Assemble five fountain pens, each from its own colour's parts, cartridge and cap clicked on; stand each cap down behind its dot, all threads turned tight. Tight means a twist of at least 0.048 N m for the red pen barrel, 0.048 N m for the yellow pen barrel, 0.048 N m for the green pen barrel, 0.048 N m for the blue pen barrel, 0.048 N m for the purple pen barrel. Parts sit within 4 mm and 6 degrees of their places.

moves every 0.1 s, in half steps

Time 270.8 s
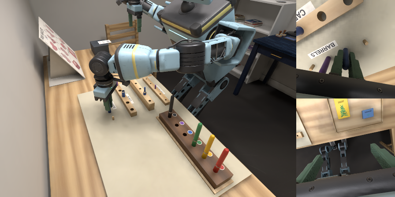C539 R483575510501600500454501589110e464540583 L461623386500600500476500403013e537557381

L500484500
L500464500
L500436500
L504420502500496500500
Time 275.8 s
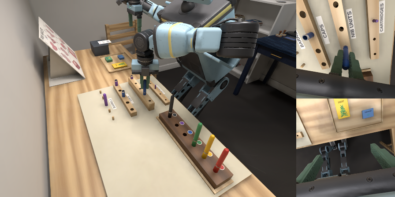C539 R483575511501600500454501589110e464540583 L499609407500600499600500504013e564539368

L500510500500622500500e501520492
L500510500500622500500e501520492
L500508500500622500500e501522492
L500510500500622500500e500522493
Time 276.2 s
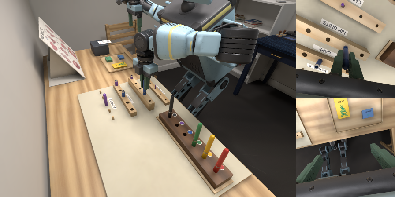C539 R483575511501600500454501589110e464540583 L499609407500600499556499417013e564542366

L500510500500622500500e501516494
L500508500500622500500e501516494
L502508499502622499500e501518494
L502508499502622499500e501518494
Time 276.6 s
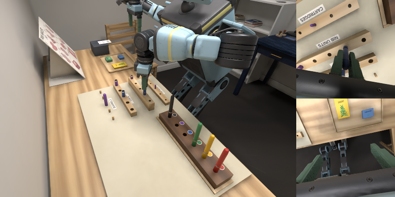C539 R483575511501600500454501589110e464540583 L499609407500600499470499405013e564545366

L500508500500622500500e499516496
L500508500500620500500e499516496
L500508500500616500500e498516497
L500508500500618500500e499518496
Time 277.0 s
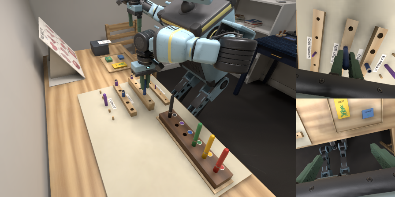C539 R483575511501600500454501589110e464540582 L499609407500600500407500462013e564548365

L500508500500616500500e498516497
L500508500500616500500e500512497
L500508500500616500500e499510498
L500508500500618500500
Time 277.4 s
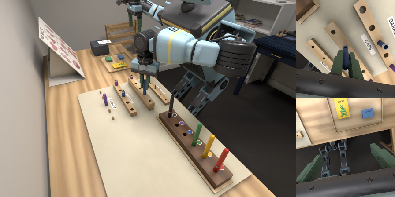C539 R483575511501600500454500589110e464540582 L499609407500600500411500545013e563550364

L500508500500616500500
L500508500500616500500e500512497
L500508500500616500500e499510498
L500508500498616501500e500512497
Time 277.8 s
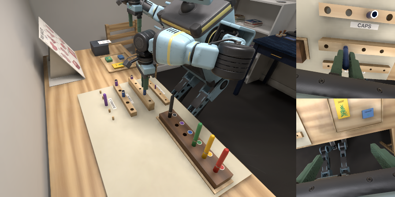C539 R483575511501600500454501589110e464540582 L499609407500600500476500597013e563552364

L500508500500616500500e502512496
L500508500500596500500e499512498
L500508500500550500500e497510500
Le502502499
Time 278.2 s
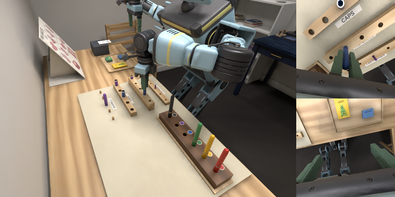C539 R483575511501600500454501589110e464540583 L500609407500600500537500593013e563554364

hold
hold
L500500500
hold
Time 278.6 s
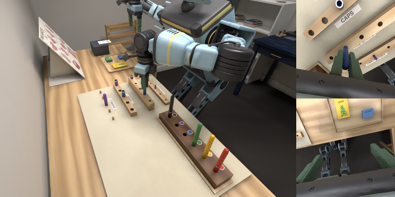C539 R483575511501600500454501589110e464540583 L500609407500600500539501592013e563553364

hold
hold
L500500500500500500510
L500500500500500500508
hold
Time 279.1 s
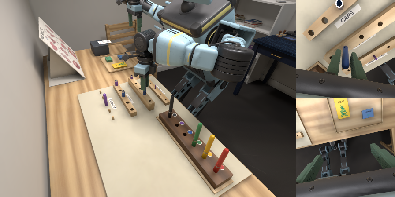C539 R483575510501600500454501589110e464540583 L500609407500600500539500592023e563553364

hold
L500502500500486500500
L500506500502444499500
L500508500502406499500
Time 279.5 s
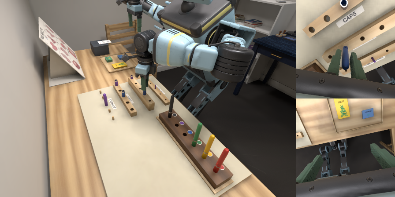C539 R483575510501600500454501589110e464540583 L500610407500600500522500598021e563554364

L500504500500388500500e503490500
L500502500500386500500
L500500500500384500500
L500500500502384499500e503490500
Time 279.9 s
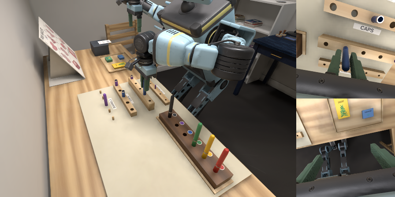C539 R483575511501600500454501589110e464540583 L500610407500600500442500582021e563552364

L500500500502384499500
L500498500500384500500
L500500500500382500500e500490503
L500500500500382500500
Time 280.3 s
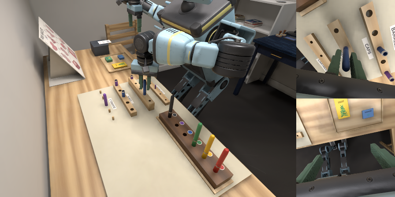C539 R483575510501600500454501589110e464539583 L500610407500600500400500508021e563550364

L500500500501382502500e504486502
L500500500500380500500
L500500500502380499500
L500500500502380499500e501484504
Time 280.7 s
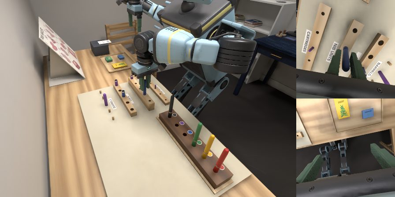C539 R483575511501600500454501589110e464539583 L500610407500600500431500428021e563548365

L500500500500378500500
L500500500500380500500
L500500500500380500500e504486502
L500500500500378500500
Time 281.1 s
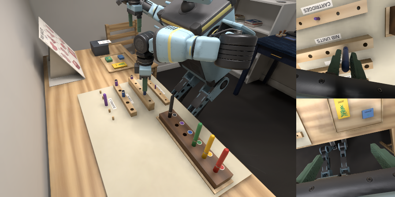C539 R483575510501600500454501589110e464540583 L500610407500600500513500401021e564545366

L500500500500380500500
L500500500502380499500e501486504
L500500500502380499500
L500500500500384500479
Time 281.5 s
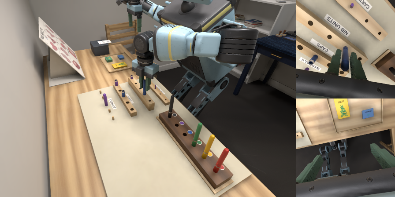C539 R483575510501600500454501589110e464540583 L500610407500600500586500449021e564542367

L500500500500420500500
L500500500500466500500e500492503
hold
L500500500500504500500
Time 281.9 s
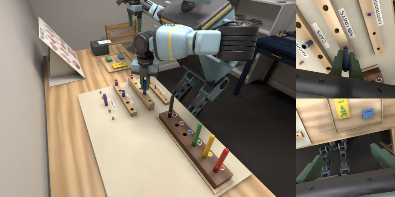C539 R483574510501600500454501589110e464539583 L500610407500600500598500483013e564540367

L500504500500542500500
L500508500500588500500
L500510500500612500500e499514496
L500510500500620500500e499514496
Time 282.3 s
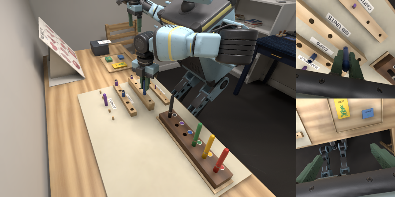C539 R483575511501600500454501589110e464540583 L500610407500600500576500435013e564542366

L500510500500624500500e501514494
L500510500500622500500
L500510500500622500500
L500510500500622500500e501516494
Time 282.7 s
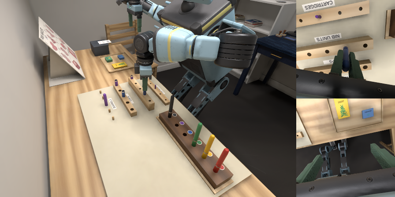C539 R483575511501600500454501589110e464539583 L500610407500600499496499400013e563545366

L500510500500622500500e501516494
L500510500500620500500e501518494
L500510500500622500500e501518494
L500510500500622500500e504512495
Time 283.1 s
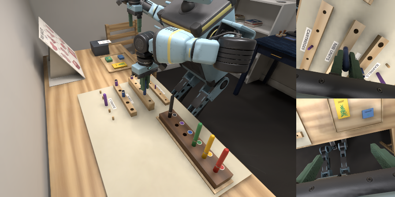C539 R483575511501600500454501589110e464539583 L500610407500600499420499441013e563548365

L500510500500620500500
L500510500500618500500
L500510500500616500500e502512496
L500510500500616500500
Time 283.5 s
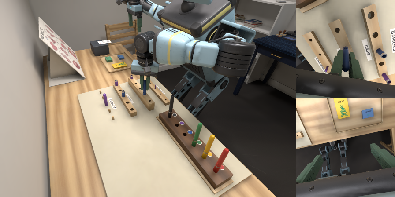C539 R483575511501600500454501589110e464540583 L500610407499600499403500523013e563550364

L500510500500616500500
L500510500500616500500
L500510500500618500500e499510498
L500510500500616500500e497508500
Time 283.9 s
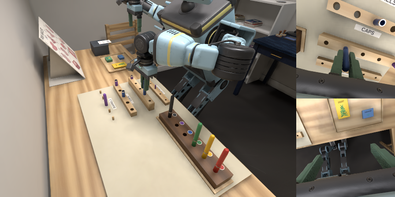C539 R483574510501600500454501589110e464539583 L500610407499600500454500589013e563552364

L500510500499616498500e500510497
L500510500500616500500e497512500
L500508500500598500500e497512500
L500510500500556500500e497510500
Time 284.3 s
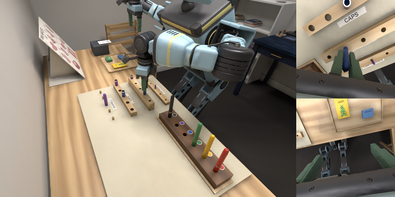C539 R483574511501600500454501589110e464539583 L500610407500600500532500595013e563554364

Le502502499
hold
hold
L499500498
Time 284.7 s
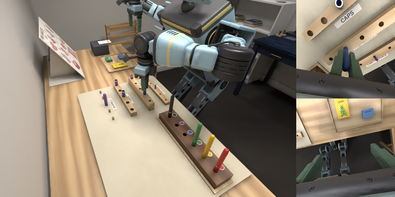C539 R483575511501600500454501589110e464540583 L500610407500600500539501592013e563553364

hold
hold
hold
L500502500500500500510
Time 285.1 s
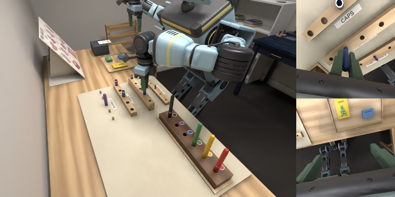C539 R483575510501600500454501589110e464540583 L499610407500600500539500592013e563553364

L500502500500500500507
hold
hold
L500500500500490500500
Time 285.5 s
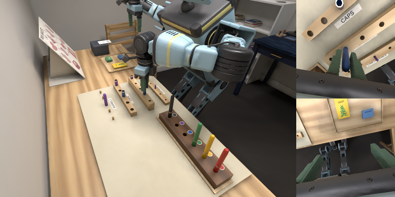C539 R483575510501600500454501589110e464540583 L499611407500600500538500592020e563554364

L501504502500448500500
L501506502500408500500
L500504500502390499500e503490500
L500502500502386499500
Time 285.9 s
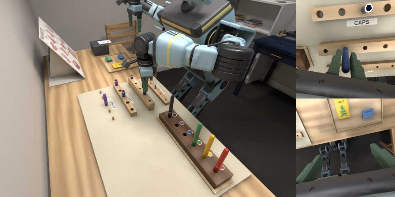C539 R483575510501600500454501589110e464540583 L500612407500600500473500596020e563553364

L500500500500384500500
L500500500500384500500e501490502
L500500500500386500500
L500500500502384499500
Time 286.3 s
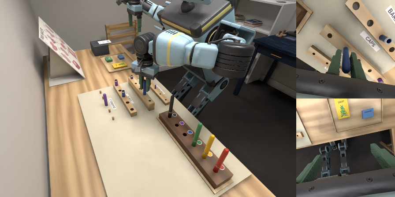C539 R483575510501600500454501589110e464540583 L500612407500600500410500543020e563551364

L500500500502382499500e501490502
L500500500500380500500
L500500500500380500500e504484502
L500500500500380500500
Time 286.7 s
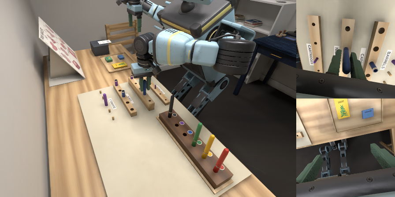C539 R483575510501600500454501589110e464540583 L500612407500600500410500457020e563549365

L500500500500380500500
L500500500500380500500e503490500
L500500500502380499500
L500500500503380500500e502486503
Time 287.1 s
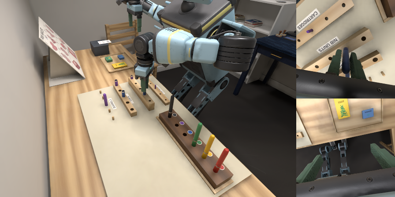C539 R483575510501600500454501589110e464539583 L500612407500600500477500403020e563547365

L500502500500380500500
L500500500500378500500
L500500500500378500500e501484504
L502500499502380499500
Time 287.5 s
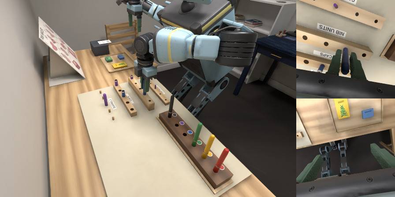C539 R483574510501600500454501589110e464539583 L500612407500600500562500422020e563544366

L500498500502380499500
L500500500500380500479e500480507
L500500500500414500500
L500500500500464500500
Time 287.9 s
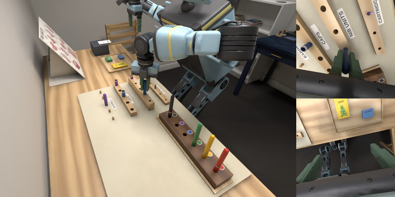C539 R483575511501600500454501589110e464540583 L500612407500600500598500481014e564540367

hold
hold
L500504500500536500500
L500508500500584500500
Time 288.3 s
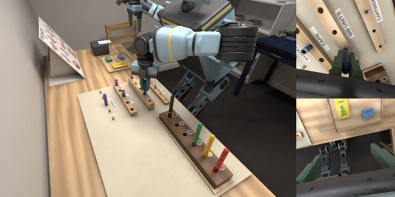C539 R483575511501600500454501589110e464540583 L500612407500600500593500464013e564541367

L500510500500612500500e498518494
L500510500500620500500e498512497
L500510500500622500500
L500510500500622500500
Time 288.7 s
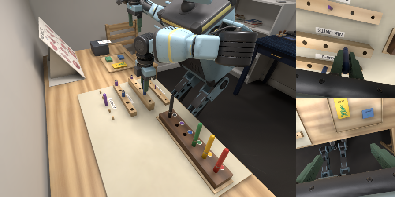C539 R483575511501600500454501589110e464539583 L500612407500600500532500405013e563544366

L500510500500622500500
L500510500500622500500e499516496
L500510500501622502500e500512497
L498510501501622502500e502512496
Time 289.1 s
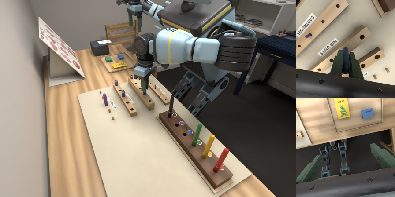C539 R483575511501600500454501589110e464540583 L500612406500600500446500416013e563546365

L498510501500624500500e499516496
L498510501500622500500e499516496
L498510501500620500500e499516496
L501510502500618500500e498518497
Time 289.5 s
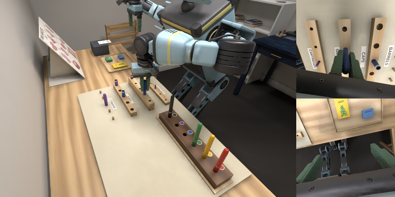C539 R483574511500600500454501589110e464539583 L499612406500600499401500489013e563549365

L501510502500616500500e502512496
L501510502500618500500e500512497
L501510502502616499500e502512496
L501510502502616499500
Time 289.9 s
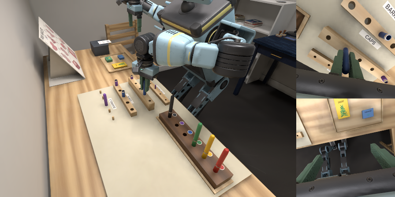C539 R483575511501600500454501589110e464540583 L499612407499600500427500568013e563551364

L501510502500616500500
L501510502500616500500
L501510502499616498500e499508498
L500510500499616498500e499508498
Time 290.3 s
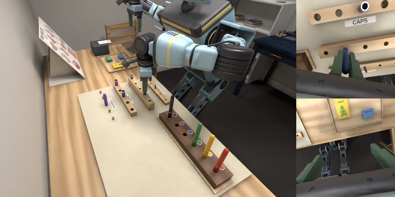C539 R483574511501600500454501589110e464540583 L499612407499600499503501600013e563553364

L500510500500604500500e497510500
L502510499502560499500
hold
hold
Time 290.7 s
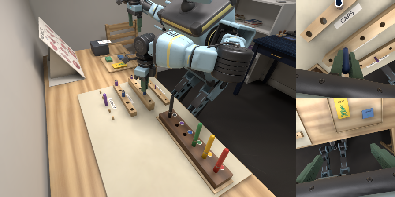C539 R483575511501600500454501589110e464539583 L499612407500600500539500592013e563554364

hold
L500500500500500500500
hold
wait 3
L500502500500500500510
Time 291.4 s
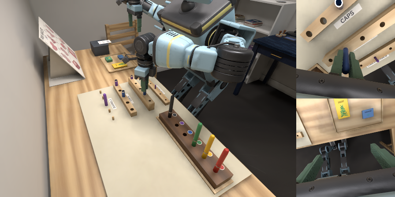C539 R483575510501600500454501589110e464539583 L499612407500600500539500592013e563554364

L499500498500500500507
hold
L500500500
L501500502500480500500
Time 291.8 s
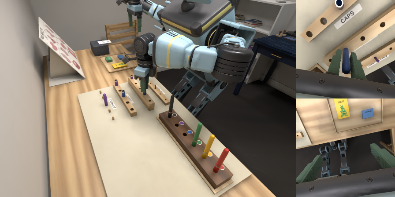C539 R483575510501600500454501589110e464539583 L499612407500600500538500593020e563554364

L501502502500434500500
L502502499502398499500e501490502
L502502499502386499500
L500500500500386500500
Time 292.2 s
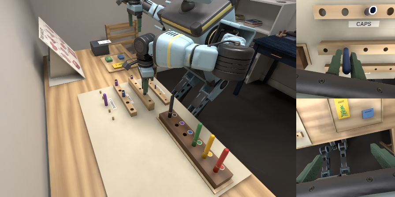C539 R483575510501600500454501589110e464539583 L500612406500600500467500594020e563553364

L501500502500386500500
L500500500502386499500e500488503
L500500500502384499500
L500500500500384500500
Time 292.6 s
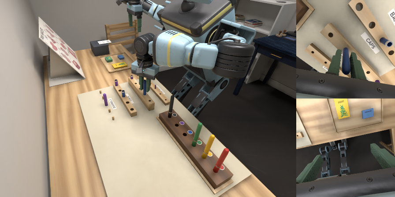C539 R483575510501600500454501589110e464539583 L500612407500600500407500537020e563551364

L500500500500382500500e501490502
L500500500502380499500
L498500501502380499500
L500500500500380500500e500490503
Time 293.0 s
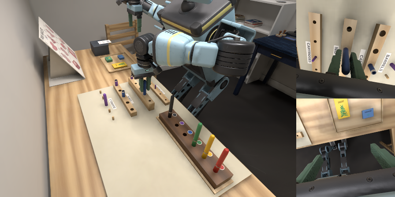C539 R483575510501600500454501589110e464539583 L499612407500600500413500451020e563550365

L500500500500380500500
L500500500500380500500e502482503
L500500500500378500500
L500500500500378500500
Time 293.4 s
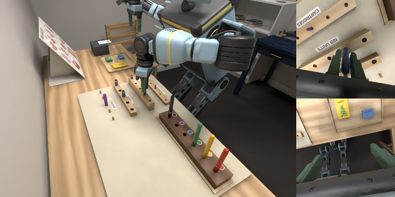C539 R483575510501600500454501589110e464539583 L500612407500600500484500401020e563546365

L500500500502378499500e504486502
L500500500502380499500
L500500500500380500500
L500500500500378500500e501484504
